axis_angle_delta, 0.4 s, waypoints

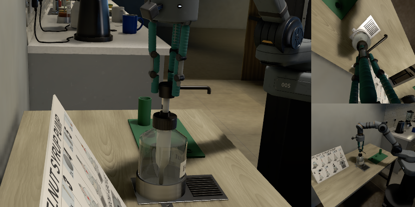R 613 -167 241, 1 -1 -100, -66 75 -1, 36. Base. Camera 1375 236 467, -83 -47 -29, -50 86 5

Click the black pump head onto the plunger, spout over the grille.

position: 0.1 0.0 2.0; rotation: 0.34 0.94 0.06 0.3; gripper: 3.0
base: 0.0 0.0 0.0
